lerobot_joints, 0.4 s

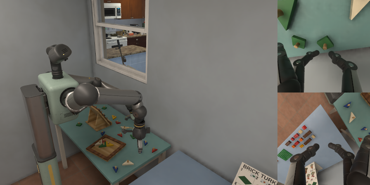R joints 24 124 -36 123 -66 21 50, 299 -542 344, 0 -1 -100, 50 87 -1, 24, tips 0 -21 145, 23 103 129, 0 20 147, -23 103 129. L joints 75 3 -112 46 -43 -2 30, 703 9 57, 31 -18 -93, 32 94 -7, 24, tips 0 22 145, 23 -102 129, 0 -20 147, -23 -102 129. Torso joints 816. Base. Camera -247 -1268 1091, 54 73 -41, 80 -59 1
{"right_j1.pos": 24.1, "right_j2.pos": 124.1, "right_j3.pos": -36.0, "right_j4.pos": 123.2, "right_j5.pos": -66.3, "right_j6.pos": 20.9, "right_j7.pos": 50.2, "right_grip.pos": 19, "right_thumb_x.pos": 0.0, "right_thumb_y.pos": -21.5, "right_thumb_z.pos": 144.6, "right_index_x.pos": 23.0, "right_index_y.pos": 102.7, "right_index_z.pos": 129.1, "right_middle_x.pos": 0.0, "right_middle_y.pos": 19.9, "right_middle_z.pos": 146.7, "right_ring_x.pos": -23.0, "right_ring_y.pos": 102.7, "right_ring_z.pos": 129.1, "left_j1.pos": 75.4, "left_j2.pos": 2.9, "left_j3.pos": -112.1, "left_j4.pos": 46.1, "left_j5.pos": -43.2, "left_j6.pos": -1.9, "left_j7.pos": 29.6, "left_grip.pos": 19, "left_thumb_x.pos": 0.0, "left_thumb_y.pos": 22.1, "left_thumb_z.pos": 145.0, "left_index_x.pos": 23.0, "left_index_y.pos": -102.4, "left_index_z.pos": 129.4, "left_middle_x.pos": 0.0, "left_middle_y.pos": -19.8, "left_middle_z.pos": 146.9, "left_ring_x.pos": -23.0, "left_ring_y.pos": -102.5, "left_ring_z.pos": 129.2, "t1.pos": 816.4, "forward.pos": 0.0, "left.pos": 0.0, "turn_left.pos": 0.0}

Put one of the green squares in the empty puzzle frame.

{"right_j1.pos": 24.1, "right_j2.pos": 124.0, "right_j3.pos": -36.0, "right_j4.pos": 123.1, "right_j5.pos": -66.3, "right_j6.pos": 20.9, "right_j7.pos": 50.2, "right_grip.pos": 19, "right_thumb_x.pos": 0.0, "right_thumb_y.pos": -21.8, "right_thumb_z.pos": 144.7, "right_index_x.pos": 23.0, "right_index_y.pos": 102.7, "right_index_z.pos": 129.3, "right_middle_x.pos": 0.0, "right_middle_y.pos": 20.3, "right_middle_z.pos": 146.8, "right_ring_x.pos": -23.0, "right_ring_y.pos": 102.7, "right_ring_z.pos": 129.3, "left_j1.pos": 74.2, "left_j2.pos": 1.8, "left_j3.pos": -112.4, "left_j4.pos": 43.5, "left_j5.pos": -42.7, "left_j6.pos": -1.4, "left_j7.pos": 29.2, "left_grip.pos": 19, "left_thumb_x.pos": 0.0, "left_thumb_y.pos": 22.1, "left_thumb_z.pos": 144.9, "left_index_x.pos": 23.0, "left_index_y.pos": -102.0, "left_index_z.pos": 129.5, "left_middle_x.pos": 0.0, "left_middle_y.pos": -19.2, "left_middle_z.pos": 146.8, "left_ring_x.pos": -23.0, "left_ring_y.pos": -102.4, "left_ring_z.pos": 129.2, "t1.pos": 816.3, "forward.pos": 0.0, "left.pos": -0.2, "turn_left.pos": 0.0}
